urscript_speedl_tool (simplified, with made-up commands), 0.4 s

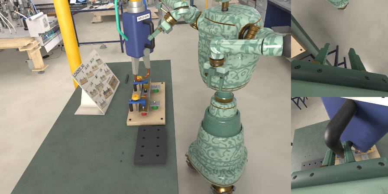R -4 396 1293, -77 64 7, 9 0 100, 22. L 295 610 1098, 0 100 1, 72 1 -70, 52. Base. Camera 1693, -4 50 86, 100 8 0

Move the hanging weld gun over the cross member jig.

right: speedl(in_tool([-0.003, -0.013, -0.002, 0.00, 0.00, 0.00]), a=5)
right: rq_move(255)
left: speedl(in_tool([0.000, 0.000, 0.000, 0.00, 0.00, 0.00]), a=5)
left: rq_move(134)
set_base([0.000, 0.000, -0.002])
